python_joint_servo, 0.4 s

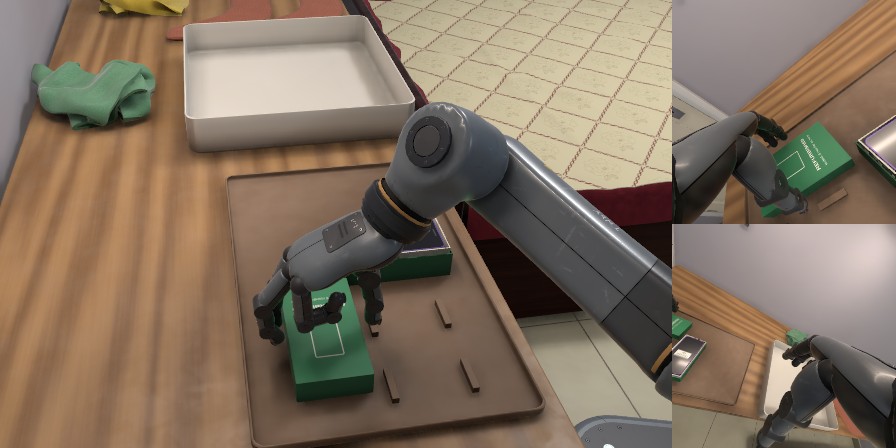R joints 76 69 -29 107 -104 103 -132, 503 -148 321, 0 0 -100, 100 0 0, 96, tips 17 -13 122, 29 106 123, 6 107 125, -18 107 121. L joints 38 57 -40 112 34 -84 68, 623 234 47, 0 -1 -100, -96 -29 0, 82, tips 17 3 124, 28 -95 125, 6 -96 124, -13 -41 66. Torso joints 534. Base. Camera 554 759 547, 9 -80 -59, -99 -12 1
right.servo_j([1.330, 1.204, -0.513, 1.860, -1.812, 1.802, -2.312])
right.gripper.move(0.096)
right.move_thumb(0.017, -0.013, 0.122)
right.move_index(0.029, 0.106, 0.123)
right.move_middle(0.006, 0.107, 0.125)
right.move_ring(-0.018, 0.107, 0.121)
left.servo_j([0.671, 0.987, -0.699, 1.946, 0.599, -1.460, 1.184])
left.gripper.move(0.082)
left.move_thumb(0.017, 0.003, 0.124)
left.move_index(0.028, -0.095, 0.125)
left.move_middle(0.006, -0.096, 0.124)
left.move_ring(-0.013, -0.041, 0.066)
torso.move(0.534)
base.move(0.000, 0.000, 0.000)

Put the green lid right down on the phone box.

left.servo_j([0.646, 0.974, -0.719, 1.930, 0.565, -1.428, 1.194])
left.gripper.move(0.069)
left.move_thumb(0.017, -0.004, 0.124)
left.move_index(0.027, -0.087, 0.125)
left.move_middle(0.006, -0.089, 0.124)
left.move_ring(-0.013, -0.040, 0.066)
